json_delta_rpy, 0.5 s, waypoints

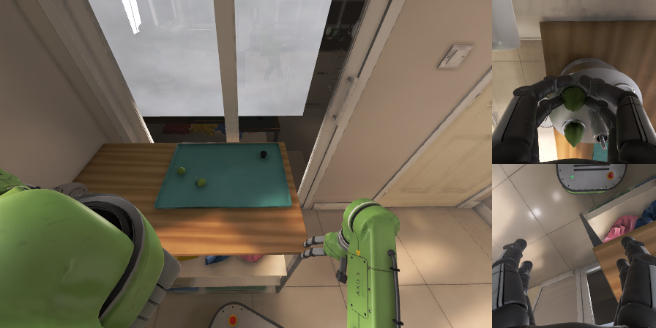R 369 -119 60, 0 0 -100, 0 100 0, 126, tips 18 -74 147, 18 74 147, -18 74 147, -18 -74 147. L 81 780 152, -2 3 -100, 91 40 -1, 7, tips 18 13 143, 18 -10 142, -18 -23 146, -18 23 146. Base. Head 25 46. Camera 104 37 659, 63 29 -72, 42 -91 0

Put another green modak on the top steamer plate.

{"right": {"position": {"x": 0.1, "y": 0.0, "z": 0.0}, "rotation": {"roll": 0.1, "pitch": 0.0, "yaw": 0.0}}, "left": {"position": {"x": -0.3, "y": -1.9, "z": 0.8}, "rotation": {"roll": 0.1, "pitch": 0.0, "yaw": 0.0}, "thumb": {"thumb_x": 0.0, "thumb_y": 0.3, "thumb_z": 0.4}, "index": {"index_x": 0.0, "index_y": 0.2, "index_z": -0.1}, "middle": {"middle_x": 0.0, "middle_y": 14.8, "middle_z": -4.8}, "ring": {"ring_x": 0.0, "ring_y": -14.9, "ring_z": -4.8}}, "base": {"forward": 0.0, "left": 0.1, "turn_left": 0.0}, "head": {"pan": -0.1, "tilt": 0.0}}
